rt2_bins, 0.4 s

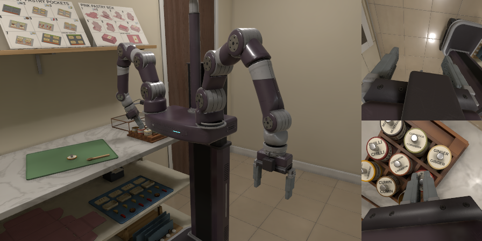R -19 -425 75, -33 29 -90, 66 75 0, 12. L 172 530 95, 0 0 -100, 0 -100 0, 94. Base. Camera 885 858 542, -67 -69 -27, -71 71 -4

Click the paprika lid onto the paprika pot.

0 128 125 136 129 129 128 254 128 127 129 128 128 128 0 128 128 128
